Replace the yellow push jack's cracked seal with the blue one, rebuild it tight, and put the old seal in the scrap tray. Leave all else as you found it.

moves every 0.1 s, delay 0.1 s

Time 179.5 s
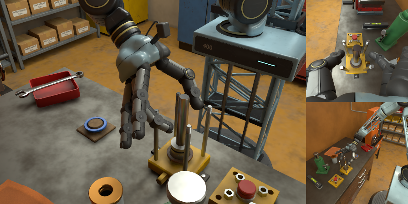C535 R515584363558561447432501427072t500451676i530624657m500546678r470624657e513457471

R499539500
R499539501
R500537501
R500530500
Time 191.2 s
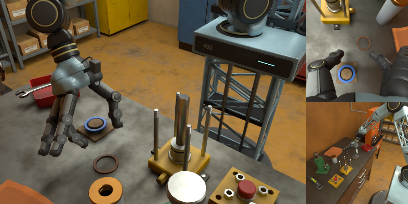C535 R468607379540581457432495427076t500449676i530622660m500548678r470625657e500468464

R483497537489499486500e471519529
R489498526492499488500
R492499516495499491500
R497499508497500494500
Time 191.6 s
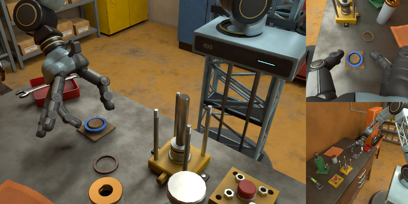C535 R462605393554566447432498427076t500449676i530622660m500548678r470625657e490474475

R499500504498500497500
hold
hold
hold
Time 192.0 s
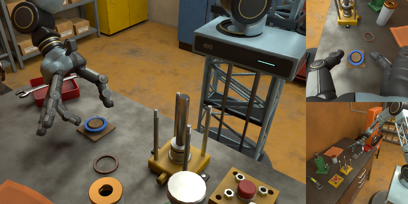C535 R461605394556562446432498427076t500449676i530622660m500548678r470625657e487476477

hold
hold
R501507499t500502500i500503498m500497500r500499500
R502513499t500505500i500501499m500492499r500496503
R502516498t500501500i500502498m500499500r500501500
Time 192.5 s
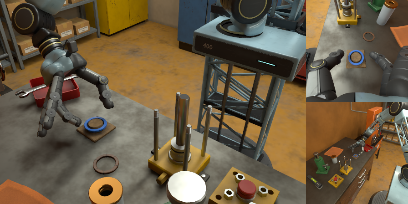C535 R461606394556562446432498427074t500450676i530623659m500547678r470624658e486477477

R501515499m500502500
R501512499
R500509500
R500508500
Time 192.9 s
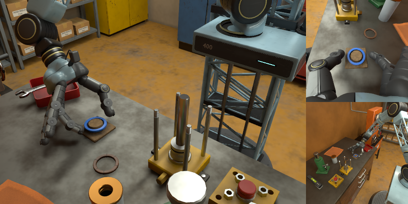C535 R462612393556562446432498427073t500451676i530624657m500547678r470625657e483480476

R500508500
R500506500
R500503500
R500501500
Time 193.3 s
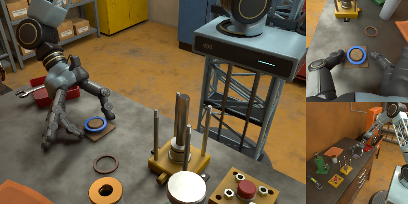C535 R462615393556562446432498427073t500451676i530624657m500547678r470625657e481482476

Rt500502500m500498500
Rt500505500m500495500
R501500500m500491500
Rt500505500m500495500
Rt500505500m500495500
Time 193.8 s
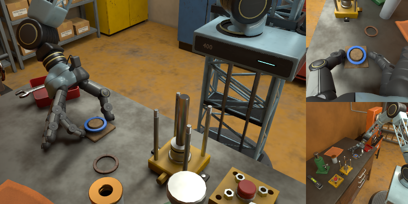C535 R462615393556562446432498427066t500454676i530624657m500543678r470625657e481482476

Rt500505500m500496500
Rt500505500m500497500
Rt500503500i500499501m500495499r500498501
Rt500505499i500495504m500491498r500494505
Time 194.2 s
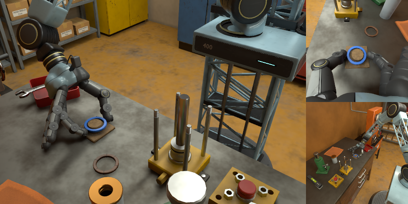C535 R462615393556562446432498427057t500458676i530624657m500539678r470625657e481482476

Rt500507499i500493506m500488498r500493506
Ri500492506m500488498
R500499500t500508499i500492506m500487498r500492506
R500498500t500509498i500492506m500486497r500492506
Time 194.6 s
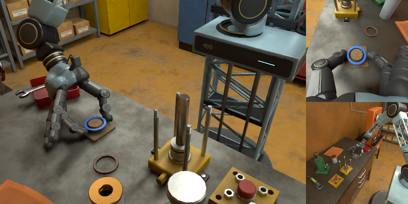C535 R462615393556563446432498427054t500459676i530617664m500537678r470620660e482482476

R500496500t500510498i500492505m500485497r500492506
R501494500t500506499i500492505m500490498r500492505
R501491500t500502500i500492505m500496500r500492505
R500489500i500496502r500493504
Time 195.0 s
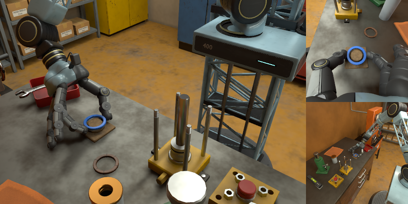C535 R462613393556563446432498427054t500460676i530607670m500536678r470611667e482481476

R500487500t500503500i500501499m500495499r500497502
R500487500i500504497r500501500
R500486500i500505497
R500488500i500504498r500502499
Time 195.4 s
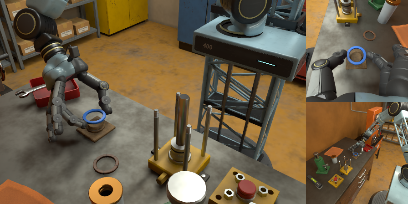C535 R462608393556563446432498427055t500459676i530607670m500537678r470608669e485478477

R500493500
hold
hold
R500499500
hold
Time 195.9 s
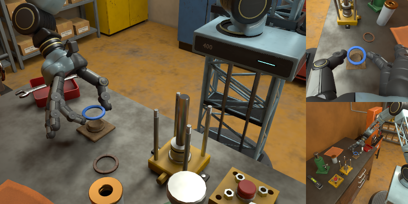C535 R462605393556563446432498427055t500459676i530610668m500537678r470609668e486476477

hold
hold
R505494497
R511486494
R520477489
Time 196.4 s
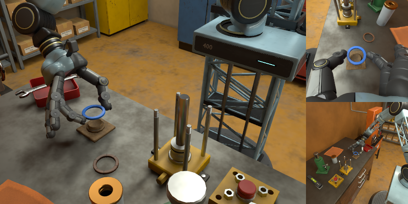C535 R462604393556562446432499427055t500459676i530610668m500537678r470609668e487476477

R527472485500499500500
R534468480
R539467477500499499500
R541467476
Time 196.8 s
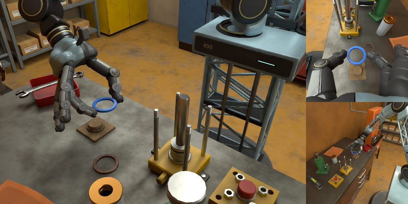C535 R473594387557563446432498427055t500459676i530610668m500537678r470609668e496467476

R541468476
R541469476
R542470476499499499500
R542471475
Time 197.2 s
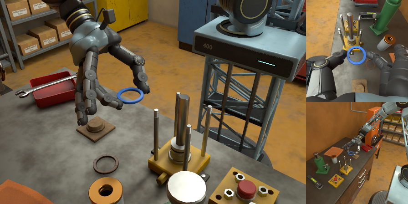C535 R489580378557562447432499426055t500459676i530610668m500537678r470609668e510458474

R542473476
R538476478
R534482481
R524489485500499499500
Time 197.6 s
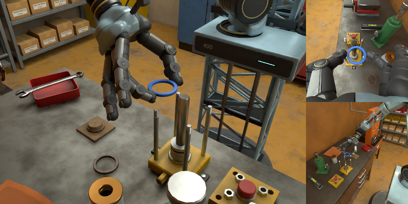C535 R506569368558562447433499426055t500459676i530610668m500537678r470609668e523451473

R516495490
R509499495
R505500498499500500500
hold
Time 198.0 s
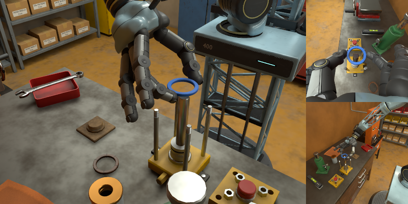C535 R514566363558562448434500425055t500459676i530610668m500537678r470609668e527450471

hold
R500500500
hold
hold
R500506500
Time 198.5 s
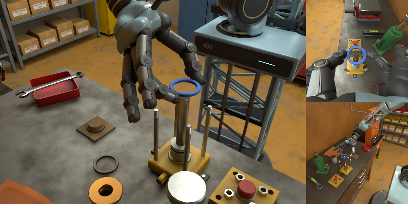C535 R515566363558562447434499425055t500459676i530610668m500537678r470609668e527450472

R500513500
R500520499
R499524499500499500500
R500529500
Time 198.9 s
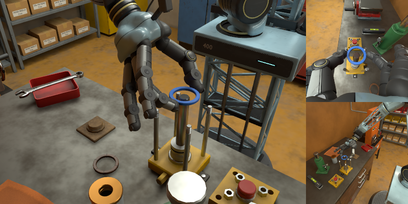C535 R515572363559561447434499425055t500459676i530610668m500537678r470609668e524451470

R499534500
R500536501
R500536501
R500534500
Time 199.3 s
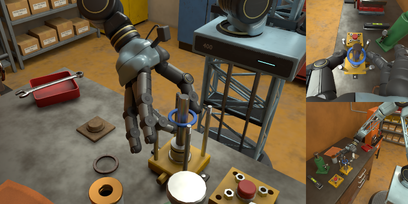C535 R515586363559561448434499425055t500459676i530610668m500537678r470609668e514457467

R500532500
R500526500
R500518500
R500510500
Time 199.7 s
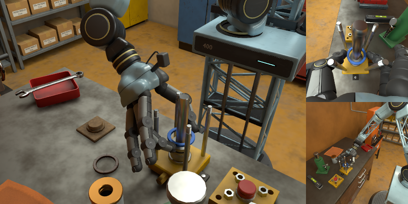C535 R515598363559561448434499425055t500459676i530610668m500537678r470609668e505464464

R500505500
hold
hold
hold
hold
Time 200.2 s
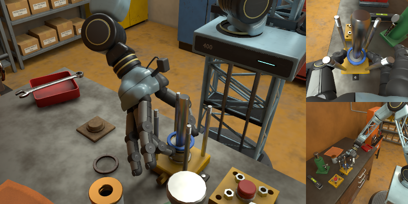C535 R515600363559561448434499425055t500459676i530610668m500537678r470609668e503465463

hold
R500501500
R501501501
R501502501
R500503500
R500504500
